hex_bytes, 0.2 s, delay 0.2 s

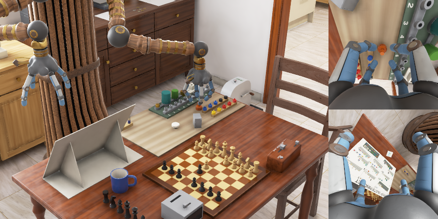R -509 953 1826, 0 100 0, 70 0 72, 195, tips 0 -110 179, 109 0 179, 0 109 179, -109 0 179. L 176 1218 2265, 0 100 0, -99 0 -12, 60, tips 0 40 178, 39 0 179, 0 -40 179, -39 0 179. Base. Camera 2042, 0 49 87, 100 1 0

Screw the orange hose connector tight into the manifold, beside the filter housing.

8008008008008008000008008008008008008008008008008008008008067EF879800800800BE78007E68007E680080080082B8008288007F6800800800
